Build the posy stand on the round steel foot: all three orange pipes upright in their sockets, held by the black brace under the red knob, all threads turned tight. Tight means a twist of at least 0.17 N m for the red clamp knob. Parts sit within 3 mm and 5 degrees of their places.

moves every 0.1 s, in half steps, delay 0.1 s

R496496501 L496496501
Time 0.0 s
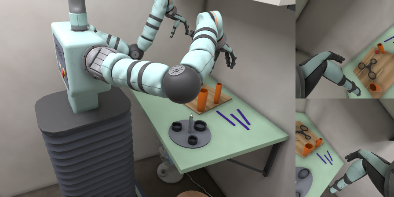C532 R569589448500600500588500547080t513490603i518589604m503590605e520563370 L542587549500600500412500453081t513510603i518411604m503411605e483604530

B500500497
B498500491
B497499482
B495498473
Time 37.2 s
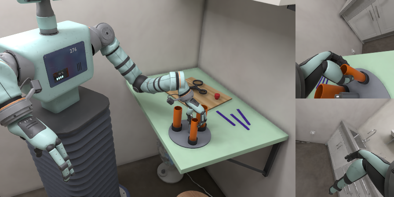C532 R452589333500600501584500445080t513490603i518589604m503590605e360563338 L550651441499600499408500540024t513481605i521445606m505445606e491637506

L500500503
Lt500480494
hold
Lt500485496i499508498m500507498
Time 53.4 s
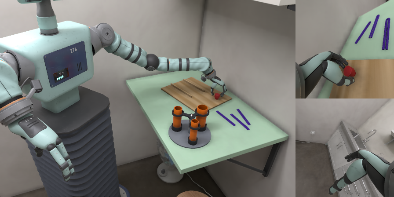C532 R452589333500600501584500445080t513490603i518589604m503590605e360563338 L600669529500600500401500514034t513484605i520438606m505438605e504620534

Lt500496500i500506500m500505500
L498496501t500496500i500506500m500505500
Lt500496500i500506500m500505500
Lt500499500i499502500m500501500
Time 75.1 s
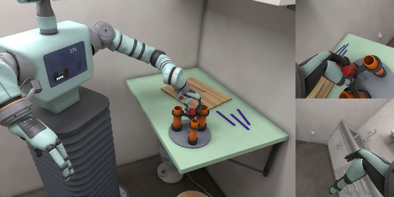C532 R452589333500600501584500445080t513490603i518589604m503590605e360563338 L549645457499600499404498471035t512484604i520437605m505436605e513610524

Lt500497500i500502500m500503500
L500498503t500495500i500505500m500505500
L500498503500502500500t500495500m500505500
L498498504500508500500t500495500i500505500m500505500
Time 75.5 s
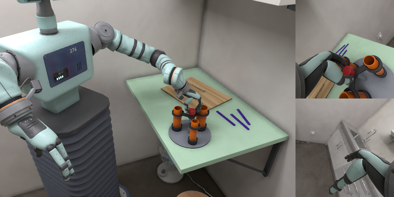C532 R452589333500600501584500445080t513490603i518589604m503590605e360563338 L550645457499600499404498472028t512481605i520441605m505440605e513610524

L498498504500516500500t500501500i500505500m500505500
L500498503500534500500t500499500i500501500m500501500
L500498503499556498500t500495499i500502499m500502499
L498498504497578500500t501489497i499503499m500503498
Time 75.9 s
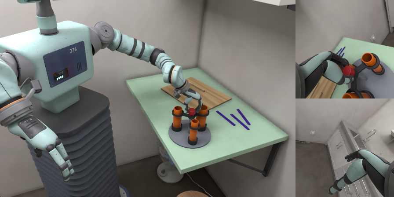C532 R452589333500600501584500445080t513490603i518589604m503590605e360563338 L550645457499600499400499498026t513481605i520442605m505442605e512609530

L497498502497592500500t501486497i499505499m500505498
L500498503499598498500
L500498503499600498500i499506498m500506498
L500498503497600500500t500489497
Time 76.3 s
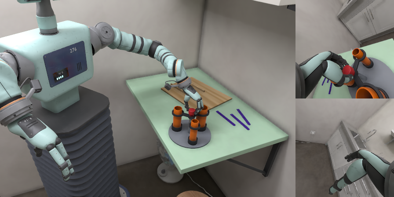C532 R452589333500600501584500445080t513490603i518589604m503590605e360563338 L549645457499600500418499557024t513479604i520442605m505442605e510604541

L500498503497600500500i499507498e501484512
L500496503497600500500
L500496503497600500500
L500496500497600500500
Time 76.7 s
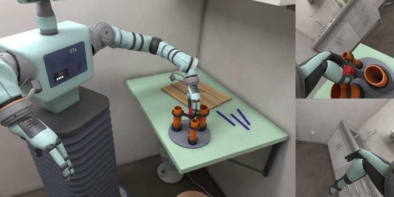C532 R452589333500600501584500445080t513490603i518589604m503590605e360563338 L549645457499600500480500598024t513478604i520441605m505442605e510600544

L498496501497600500500
L498496501497600500500
L498496501498600501500
L498496501500600500500
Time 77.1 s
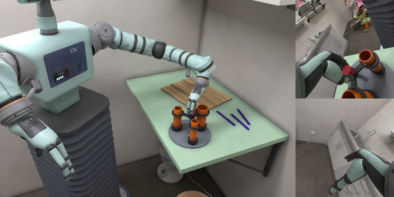C532 R452589333500600500584500445080t513490603i518589604m503590605e360563338 L550645457499600499561502579024t513478604i520442605m505442605e516601527

L498496501499600498500
L497496502499600498500
L497496502500592497500
L498496501500558497500
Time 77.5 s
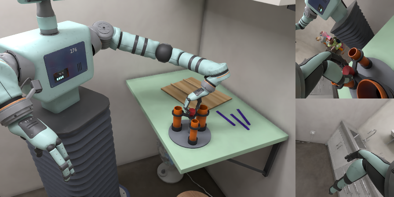C532 R452589333500600501584500445080t513490603i518589604m503590605e360563338 L550645457498600498599502516024t512479604i520442605m505442605e520596507

hold
hold
hold
Lt500492498i500505499m500505498
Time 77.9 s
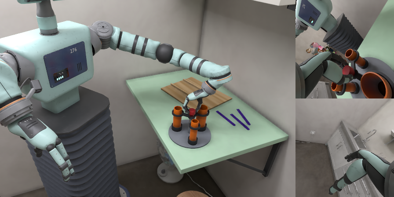C532 R452589333500600501584500445080t513490603i518589604m503590605e360563338 L550645457499600498600501508024t513479604i520442605m505442605e520596505

L497496502500496500500t500497500i500502500m500502500
L497496502500492500500t500501500i500499500m500499500
L500496503500486500500t500501500i500498500m500498500
L498498501501466502500t500501500i500498500m500498500
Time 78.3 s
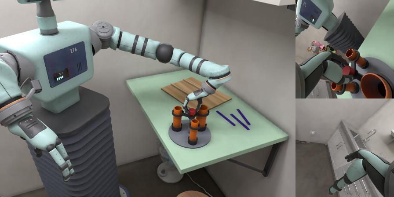C532 R452589333500600501584500445080t513490603i518589604m503590605e360563338 L550645457499600499599501514027t512481604i520441605m505440605e520596506

L497498502501444502500t500502500i500498500m500498500
L498498504500422500500t501503500i500498500m500498500
L498498504500408500500
L498496504501402502500m500498500
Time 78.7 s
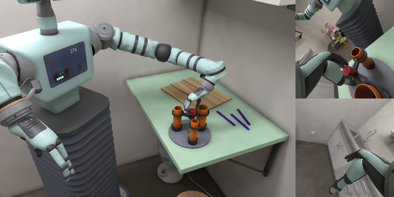C532 R452589333500600501584500445080t513490603i518589604m503590605e360563338 L549645457499600500577501564032t513483604i520438605m505438605e518600521

L500496503500400503500t500501500i500499500
L498498501498400501500
L498498501500400500500i500499500e470504573
L498498501500400500500
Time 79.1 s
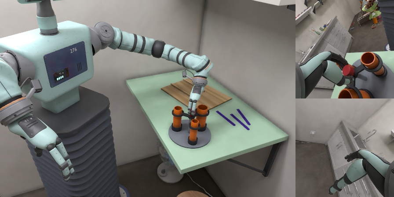C532 R452589333500600501584500445080t513490603i518589604m503590605e360563338 L550645457499600500511500599034t513484604i520438605m505437605e512601538

L497496500500402500500
L496496501498402501500
L497498500498402501500e493506508
L498498501500402500500
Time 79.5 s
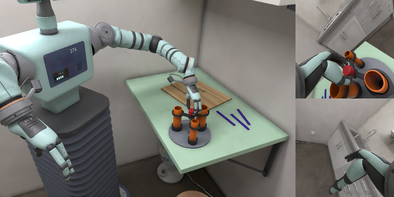C532 R452589333500600501584500445080t513490603i518589604m503590605e360563338 L549645457498600499440499580034t513484604i520437605m505437605e510599545

L500496500500400500500
L500496500503400500500
L501498502503400500500
L501498502503400500500
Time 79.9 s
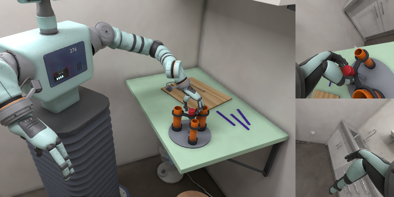C532 R452589333500600501584500445080t513490603i518589604m503590605e360563338 L549645457498600498402498517034t513484604i520437605m505437605e512605536

L498496501503406500500
L498494501503442498500
hold
hold
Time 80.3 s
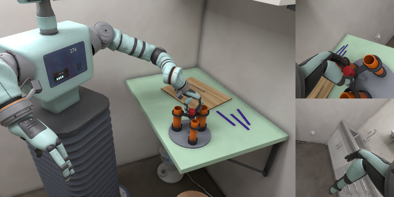C532 R452589333500600501584500445080t513490603i518589604m503590605e360563338 L550645457500600498404499473034t513484604i520437605m505437605e514608525

hold
hold
Lt500498500i500502500m500503500
L499498498500502500500t500495500i500504500m500505500
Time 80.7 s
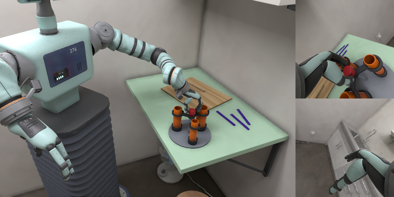C532 R452589333500600501584500445080t513490603i518589604m503590605e360563338 L550645457499600499404499473034t513484604i520437605m505437605e514608525

L497498500500506500500i500504500m500505500
L498498501500516500500t500496500i500505500m500505500
L500496503500536500500t500501500i500504500m500501500
L498498504498556501500i500505500
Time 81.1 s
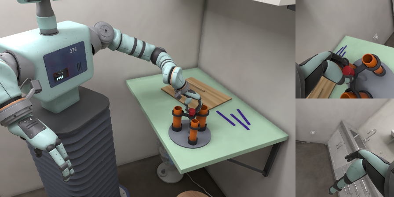C532 R452589333500600501584500445080t513490603i518589604m503590605e360563338 L549645457499600499401499488027t513481605i520442605m505442606e513607528

L498498504498576501500t500497500i500501500m500503499
L497498502497592500500t500492498i499503499m500505498
L497498502497598500500t500488498i499505499m500507498
L497498502499600498500t500488497i499506498
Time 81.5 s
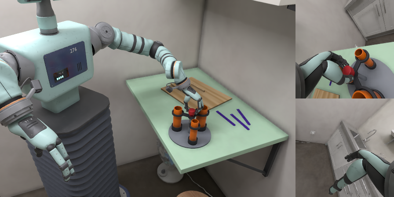C532 R452589333500600501584500445080t513490603i518589604m503590605e360563338 L549645457498600500414499551025t513479604i520442605m505442605e510602541

L498498501497598500500m500507498
L498498501497598500500
L500498503497598500500t501490498
L500496503497598500500e511512472
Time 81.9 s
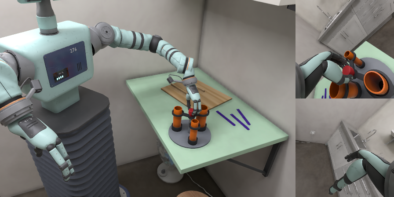C532 R452589333500600501584500445080t513490603i518589604m503590605e360563338 L549645457499600500471500596024t513479604i520442605m505442605e511598544

L498496501497598500500
L498498501497600500500
L498496501499600498500
L498496501499600498500
